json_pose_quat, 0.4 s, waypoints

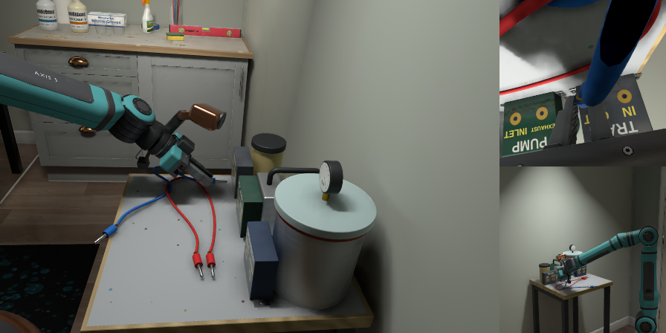R 566 411 49, 75 13 -64, -17 98 0, 14. Camera 700 -333 517, -4 87 -49, 99 9 9
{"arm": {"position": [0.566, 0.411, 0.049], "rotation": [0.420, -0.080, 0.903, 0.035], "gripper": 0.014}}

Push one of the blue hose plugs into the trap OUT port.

{"arm": {"position": [0.571, 0.420, 0.043], "rotation": [0.418, -0.096, 0.902, 0.043], "gripper": 0.000}}
